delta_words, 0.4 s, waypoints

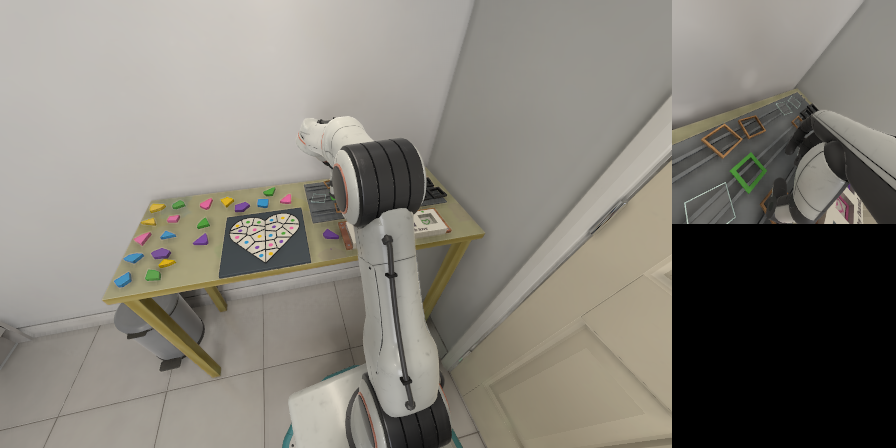R 46 556 738, 1 100 1, 85 -1 52, 28, tips 23 32 155, 24 102 157, 9 62 106, -14 57 94, -30 55 85. Base. Camera 603, 0 69 72, 100 0 0

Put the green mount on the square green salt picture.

R left 41 down 13 away 29 cw 15 open 1t500500500m500500500r500500500l500500500 B500500500
